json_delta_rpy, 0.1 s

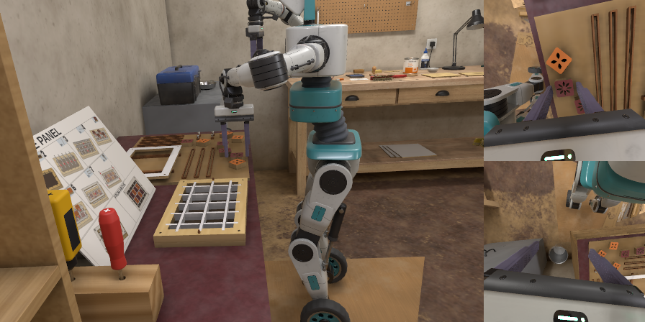R 310 -208 281, 0 0 -100, 0 100 0, 128. L 295 292 34, 0 0 -100, 98 22 0, 60. Base. Camera -19 1447 450, 23 -91 -35, -97 -23 -5

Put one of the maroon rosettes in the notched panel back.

{"left": {"position": {"x": 0.1, "y": 0.2, "z": 0.6}, "grip": 0.16}}
